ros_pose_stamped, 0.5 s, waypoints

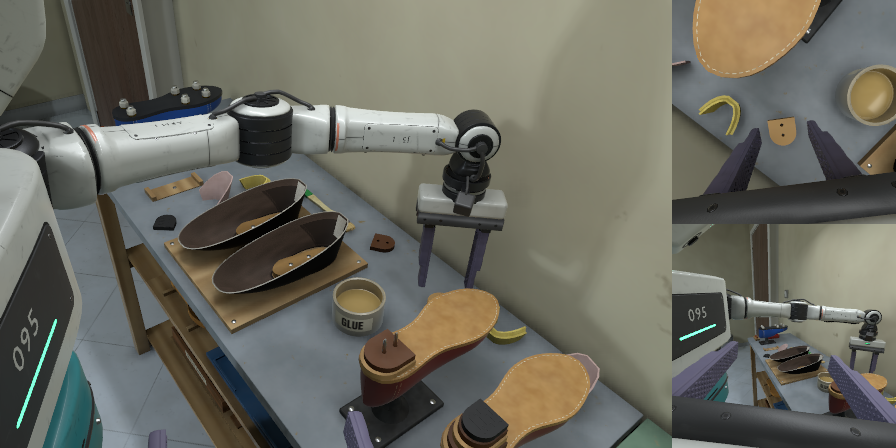R 315 -71 1153, -12 99 -7, 99 11 -13, 128. L 613 366 880, -3 -8 -100, -98 20 1, 66. Camera 327 -296 1522, 12 78 -61, 99 -12 4
right_pose: {position: {x: 0.3151, y: -0.0708, z: 1.1527}, orientation: {x: -0.522, y: -0.513, z: -0.418, w: 0.539}}
right_gripper: {position: 0.1280}
left_pose: {position: {x: 0.6134, y: 0.3664, z: 0.8796}, orientation: {x: 0.631, y: -0.774, z: 0.023, w: 0.035}}
left_gripper: {position: 0.0657}

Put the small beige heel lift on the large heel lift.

right_pose: {position: {x: 0.3149, y: -0.0708, z: 1.1527}, orientation: {x: -0.522, y: -0.513, z: -0.418, w: 0.539}}
left_pose: {position: {x: 0.6196, y: 0.3714, z: 0.8141}, orientation: {x: 0.631, y: -0.775, z: 0.019, w: 0.020}}
